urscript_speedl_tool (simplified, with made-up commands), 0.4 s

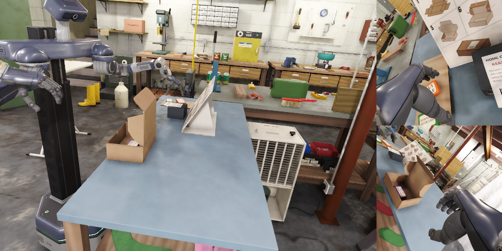R -432 265 744, 30 94 17, 81 -35 47, 50, tips 15 14 124, 21 79 125, 4 80 125, -13 80 121, -27 82 109. L -62 467 1690, -1 100 -1, -98 -1 -22, 96, tips 15 11 123, 21 -104 125, 4 -106 125, -12 -106 122, -28 -102 103. Base. Camera 575, 3 38 92, 100 -7 0

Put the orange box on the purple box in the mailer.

right: speedl(in_tool([0.000, 0.001, 0.000, 0.00, 0.00, 0.00]), a=5)
right: rq_move(122)
right: set_thumb([0.000, 0.000, 0.000])
right: set_index([0.000, 0.000, 0.000])
right: set_middle([0.000, 0.000, 0.000])
right: set_ring([0.000, 0.000, 0.000])
right: set_little([0.000, 0.000, 0.000])
left: speedl(in_tool([-0.166, -0.131, 0.065, 0.00, 0.00, -0.08]), a=5)
left: rq_move(0)
left: set_thumb([0.000, 0.000, 0.000])
left: set_index([0.000, 0.000, 0.000])
left: set_middle([0.000, 0.000, 0.000])
left: set_ring([0.000, 0.000, 0.000])
left: set_little([0.000, 0.000, 0.000])
set_base([0.000, 0.000, 0.000])
